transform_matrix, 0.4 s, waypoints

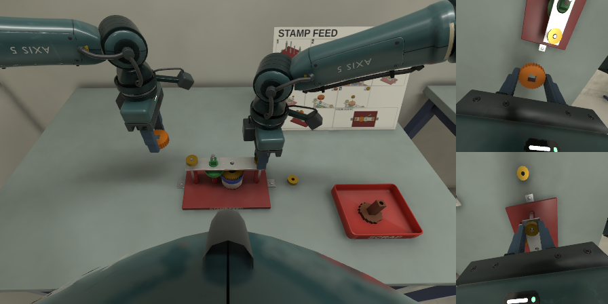R 425 -76 111, 0 0 -100, -100 -5 0, 26. L 450 161 155, 0 0 -100, -100 -1 0, 49. Base. Head 0 50. Camera 107 0 512, 64 0 -77, 0 -100 0
right matrix: 0.055 -0.998 0.003 0.425 -0.998 -0.055 -0.002 -0.076 0.002 -0.003 -1.000 0.111; gripper: 0.026
left matrix: 0.010 -1.000 0.002 0.450 -1.000 -0.010 0.004 0.161 -0.004 -0.002 -1.000 0.155; gripper: 0.049
base: 0.000 0.000 0.000
head: 0.000 0.871

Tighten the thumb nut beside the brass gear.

right matrix: 0.056 -0.998 0.002 0.425 -0.998 -0.056 -0.001 -0.076 0.001 -0.002 -1.000 0.110; gripper: 0.041
left matrix: 0.010 -1.000 0.003 0.450 -1.000 -0.010 0.004 0.161 -0.004 -0.003 -1.000 0.156; gripper: 0.040
